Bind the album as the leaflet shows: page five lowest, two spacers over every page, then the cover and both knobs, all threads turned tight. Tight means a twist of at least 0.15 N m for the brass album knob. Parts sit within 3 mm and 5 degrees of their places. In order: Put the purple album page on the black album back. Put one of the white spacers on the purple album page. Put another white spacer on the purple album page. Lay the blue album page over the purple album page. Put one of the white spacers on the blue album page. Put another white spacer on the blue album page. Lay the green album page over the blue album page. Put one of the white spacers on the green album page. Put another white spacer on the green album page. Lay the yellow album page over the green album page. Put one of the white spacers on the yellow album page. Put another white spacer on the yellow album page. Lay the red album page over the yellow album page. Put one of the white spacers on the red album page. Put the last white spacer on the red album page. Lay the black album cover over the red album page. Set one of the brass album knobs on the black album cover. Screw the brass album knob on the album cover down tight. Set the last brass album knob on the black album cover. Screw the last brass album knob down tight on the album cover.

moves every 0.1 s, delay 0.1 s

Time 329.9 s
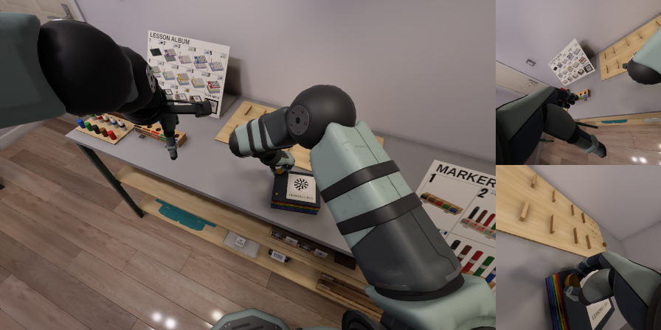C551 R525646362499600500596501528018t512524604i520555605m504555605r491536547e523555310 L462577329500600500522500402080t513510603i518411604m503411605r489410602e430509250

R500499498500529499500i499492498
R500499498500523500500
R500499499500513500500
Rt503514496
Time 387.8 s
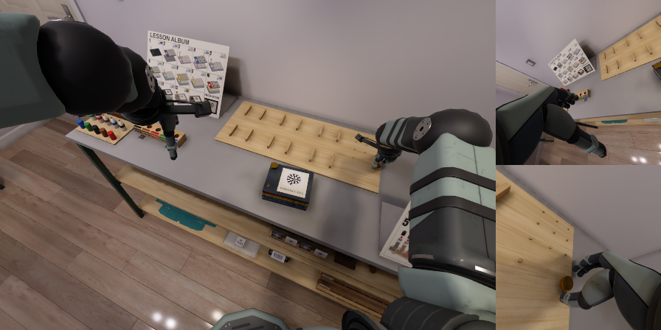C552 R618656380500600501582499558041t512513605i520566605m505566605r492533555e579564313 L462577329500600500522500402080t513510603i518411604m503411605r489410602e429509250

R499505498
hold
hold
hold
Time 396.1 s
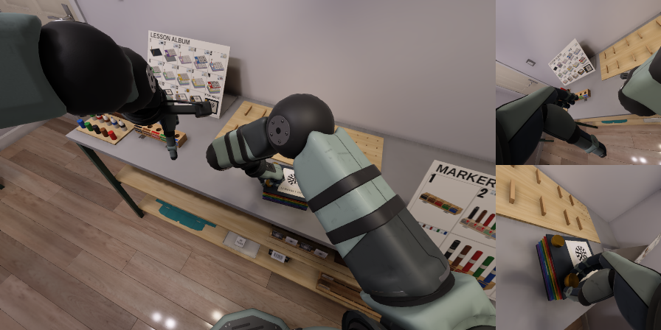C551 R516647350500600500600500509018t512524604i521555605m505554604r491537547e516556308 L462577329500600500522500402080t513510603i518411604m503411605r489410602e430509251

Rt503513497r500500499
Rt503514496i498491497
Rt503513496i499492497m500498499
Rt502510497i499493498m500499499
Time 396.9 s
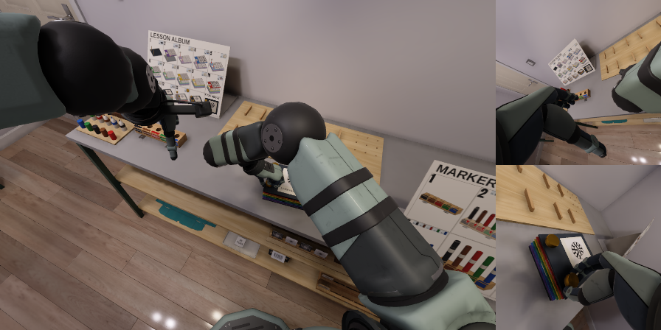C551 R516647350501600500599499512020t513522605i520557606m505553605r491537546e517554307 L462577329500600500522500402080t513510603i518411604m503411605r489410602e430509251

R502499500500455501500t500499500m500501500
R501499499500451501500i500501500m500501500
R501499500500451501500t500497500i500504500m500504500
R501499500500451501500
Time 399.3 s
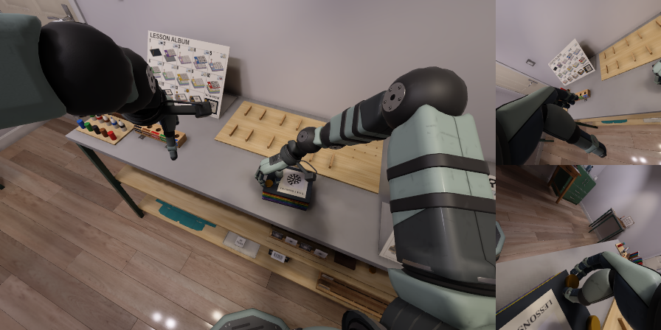C551 R516646351500600500400500501022t513521605i520556606m505556605r491533555e559546313 L462577329500600500522500402080t513510603i518411604m503411605r489410602e429509251

R500499499501508500500t501517494i499492497m500494497r500500497
R499499499500524500500t501518494i498491497m500493497
R499499499500541499500t501518495i498489497m500492498r500500498
R500498499500549499500t502517495r500500498
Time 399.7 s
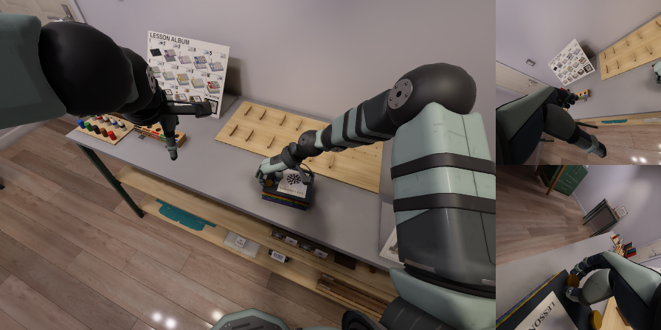C552 R516647351500600500404500528019t512524604i520555605m505555604r491534552e560542310 L462577329500600500522500402080t513510603i518411604m503411605r489410602e429509250

R501498499500550499500r500500498
R502499499500549499500m499492497r500500498
R501499499501548499500
R501499498501546499500t504516495i499490497r500501498e462496497
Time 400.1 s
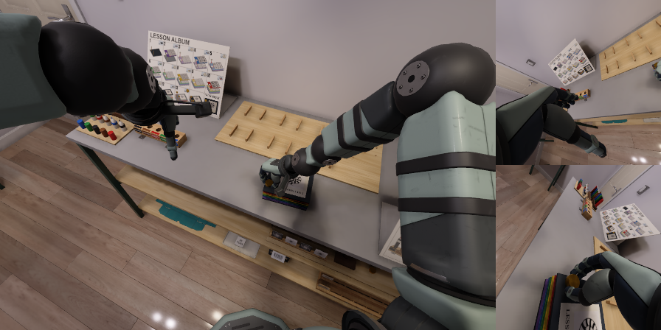C551 R516647351500600499449501586018t512524604i520555605m505555605r491534550e551536308 L462577329500600500522500402080t513510603i518411604m503411605r489410602e429509251

R501499498500546499500
R501499498500547499500
R501499499500549499500t503515495i498491497m500494498r500501499
R501499499500551499500r500501499
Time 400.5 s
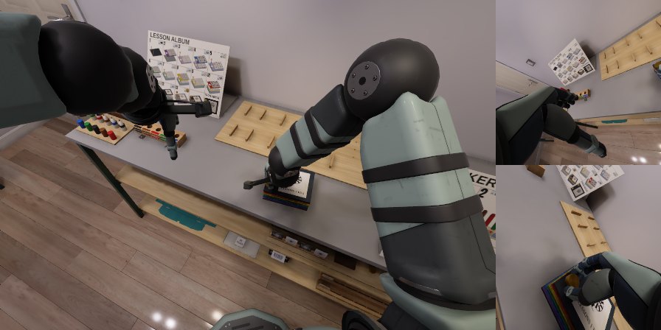C551 R516646351500600500517500599018t513524604i521555605m505555604r491535548e532538306 L462577329500600500522500402080t513510603i518411604m503411605r489410602e430509251

R501499498501551499500r500501499
R501499498501551499500
R501499498500550499500
R501499498500549499500
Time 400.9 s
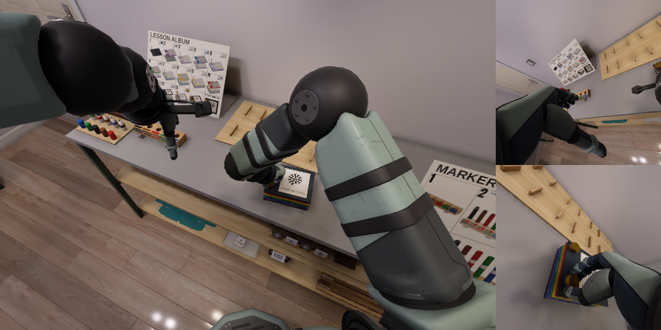C551 R517646350500600500581500558018t513524604i520555605m505555605r491536547e521547307 L462577329500600500522500402080t513510603i518411604m503411605r489410602e430509251

R500499498501547499500
R500499498501533500500
R500499498500513501500
hold
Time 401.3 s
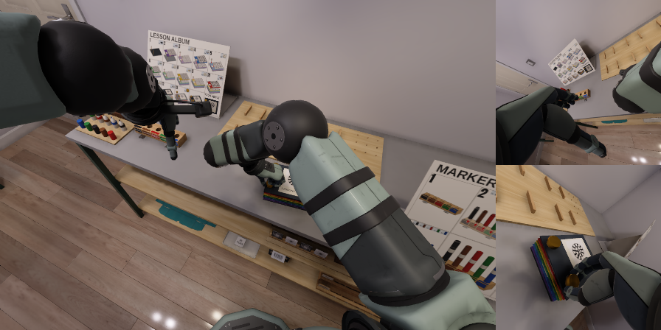C552 R516646350500600500600500504018t513524604i520555605m505555605r491536547e516556307 L462577329500600500522500402080t513510603i518411604m503411605r489410602e430509250

hold
hold
hold
hold
R502499499
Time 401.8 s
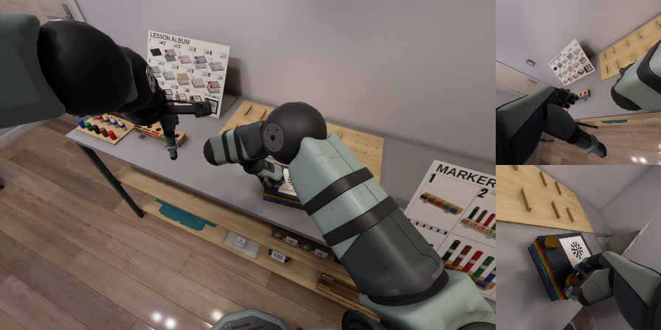C551 R516646350500600500600500504018t513524604i520555605m505555605r491536547e516556308 L462577329500600500522500402080t513510603i518411604m503411605r489410602e430509250

R503499499t503516495i498489497
hold
hold
hold
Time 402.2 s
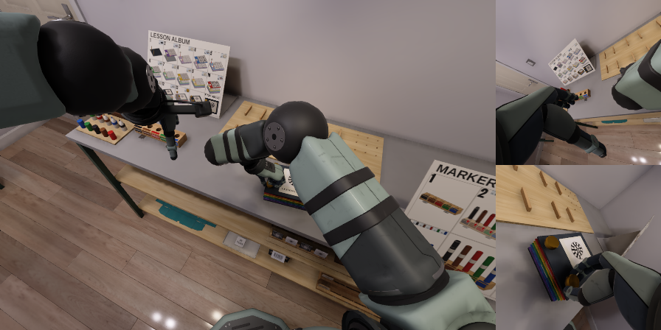C551 R517646350500600500600500504018t513523604i520554605m505554604r491536547e517556308 L462577329500600500522500402080t513510603i518411604m503411605r489410602e430509251

R501499499500497500500t502514496i498492497m500495498
R501499499500491500500t501507498i499496499m500498499
R502499500500475500500t500500499i501500500m500501500
R502499500500459500500t500499500i501500500
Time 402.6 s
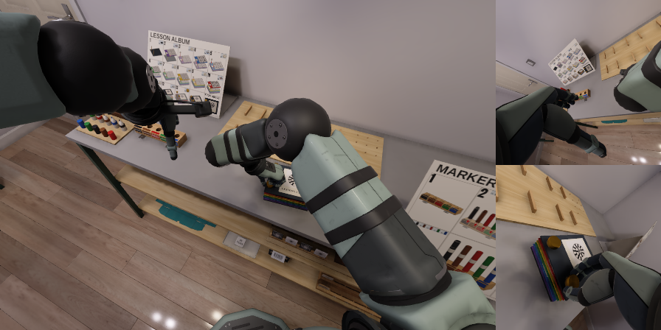C551 R517646350500600500597500524020t513522604i520555605m505555604r491536547e519552307 L462577329500600500522500402080t513510603i518411604m503411605r489410602e430509251

R502499499500452501500i500501500m500501500
R502499499500451501500t499501500i500502500m500501500
R501499500500451501500t499500500i500502500m500502500
R501500500500451501500t499499500i500503500m500503500
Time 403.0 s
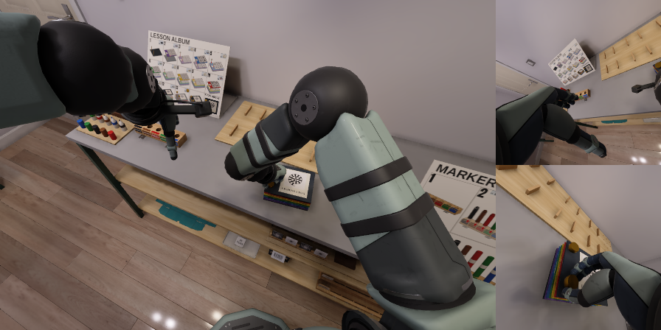C551 R517646351500600500555500583024t513520604i520557605m505556605r491536547e526541306 L462577329500600500522500402080t513510603i518411604m503411605r489410602e430509251

R500500500500451501500t500498500m500502500
R500499501500452501500t500499500
R500499501500453501500i500501500m500501500r500499503
R500499500500454501500r500499504
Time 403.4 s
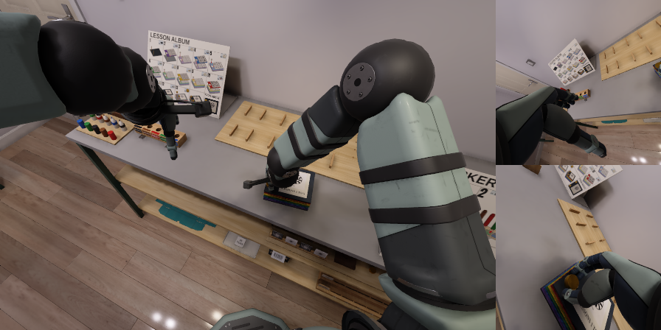C551 R517646351500600500485500599027t513519604i520559605m505558605r491536548e544535307 L462577329500600500522500402080t513510603i518411604m503411605r489410602e430509251

R500499500500453501500m501501501r500499504
R499498501500451501500r500499505
R499499501500450501500
R498500500500450501500r500499503
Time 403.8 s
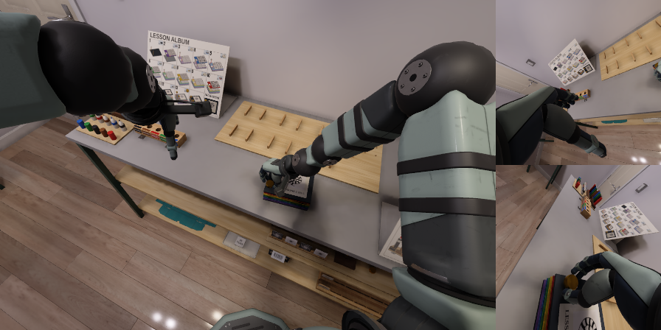C551 R516646351500600500422500563028t513519604i520559605m506560605r491534554e559539309 L462577329500600500522500402080t513510603i518411604m503411605r489410602e429509251

R498500499500451501500
R499499499500452501500
R499499499501467500500t499500500
R500499498500487500500
